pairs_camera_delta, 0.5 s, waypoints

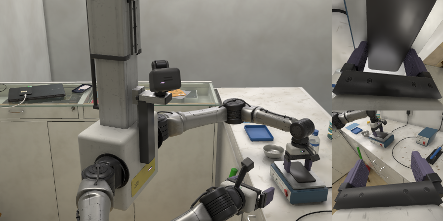R 242 215 1116, 66 -11 75, 75 24 -62, 90. L 538 234 1656, 1 93 36, -99 5 -11, 77. Base. Camera 866, -1 -93 -36

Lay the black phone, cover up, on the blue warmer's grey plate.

R: position x=-1 y=+0 z=+0 rotation rx=-0.3 ry=+0.3 rz=+0.6 | L: position x=+0 y=-2 z=-1 rotation rx=+0.3 ry=+0.1 rz=+0.4 grip=+15 | base forward=+0 left=+0 turn_left=+0.0
